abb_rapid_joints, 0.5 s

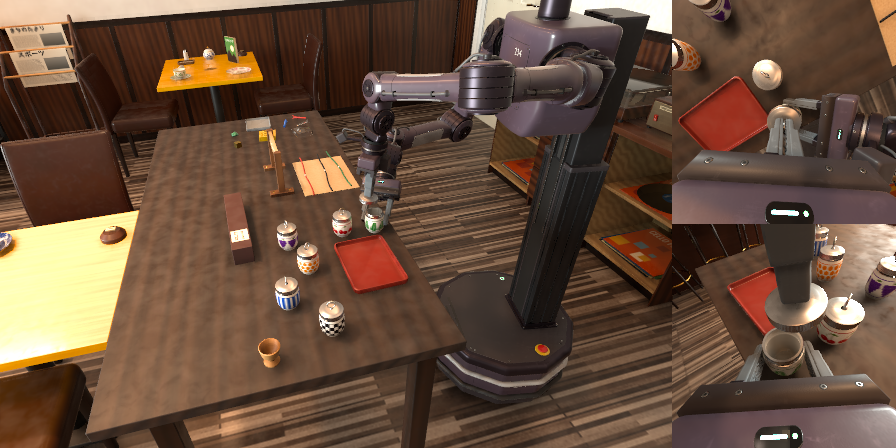R joints 18 7 -31 85 -49 -31 18, 510 118 817, 30 75 -59, 93 -37 0, 53. L joints 100 30 -108 93 -74 4 127, 527 124 913, 9 -2 -100, -43 -90 -3, 3. Torso joints 713. Camera 649 1133 1502, -2 -82 -57, -100 6 -4
T_ROB_R: MoveAbsJ [18.1,6.8,-31.2,84.9,-49.0,-30.5,18.2], vmax, fine, tool0;
T_ROB_R: g_MoveTo 53.3;
T_ROB_L: MoveAbsJ [100.5,30.1,-107.7,92.8,-73.7,3.9,126.8], vmax, fine, tool0;
T_ROB_L: g_MoveTo 2.7;
Set_torso [712.8];

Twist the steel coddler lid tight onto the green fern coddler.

T_ROB_R: MoveAbsJ [18.1,6.9,-31.2,85.0,-49.1,-30.7,18.3], vmax, fine, tool0;
T_ROB_R: g_MoveTo 43.4;
T_ROB_L: MoveAbsJ [101.1,27.4,-109.6,90.2,-73.8,7.2,125.8], vmax, fine, tool0;
T_ROB_L: g_MoveTo 0.2;
Set_torso [712.0];
